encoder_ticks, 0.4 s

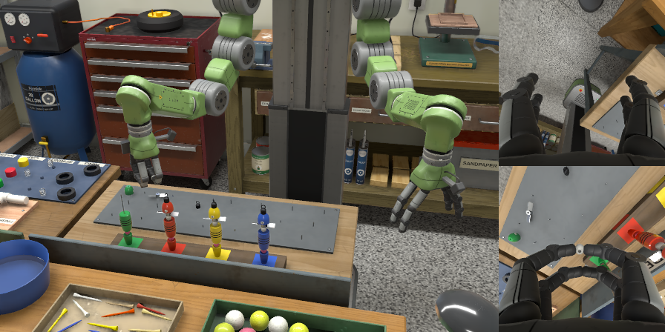R joints 18 9 35 74 106 164 46, 514 -341 150, 0 0 -100, 75 66 0, 7, tips 19 -14 131, 18 9 131, -18 6 130, -18 -5 130. L joints 20 5 63 40 127 138 -130, 538 365 162, 0 1 -100, 53 -85 -1, 126, tips 18 74 147, 18 -74 147, -18 -74 147, -18 74 147. Torso joints 825. Base. Camera 1589 222 871, -84 -22 -50, -24 97 -2
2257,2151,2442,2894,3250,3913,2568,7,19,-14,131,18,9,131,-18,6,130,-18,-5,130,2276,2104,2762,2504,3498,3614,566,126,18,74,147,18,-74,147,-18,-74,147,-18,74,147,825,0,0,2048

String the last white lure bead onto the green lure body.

2251,2437,2287,2733,3354,3799,2543,0,19,-8,128,18,0,126,-18,-1,126,-18,3,126,2276,2103,2763,2504,3498,3615,566,126,18,74,147,18,-74,147,-18,-74,147,-18,74,147,825,0,0,2048
